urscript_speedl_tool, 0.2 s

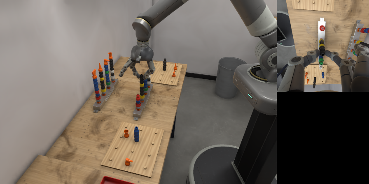R 2 637 1011, -5 100 1, -96 -5 29, 12, tips 0 -20 175, 30 105 171, 0 15 178, -30 106 171. Base. Camera 840, -1 60 80, 100 2 0

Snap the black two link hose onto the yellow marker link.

speedl(in_tool([0.002, -0.003, 0.004, 0.00, 0.00, 0.00]), a=5)
rq_move(255)
set_thumb([0.000, -0.024, 0.008])
set_index([0.000, 0.017, -0.012])
set_middle([0.000, 0.039, 0.013])
set_ring([0.000, 0.017, -0.010])
set_base([0.000, 0.000, 0.00])
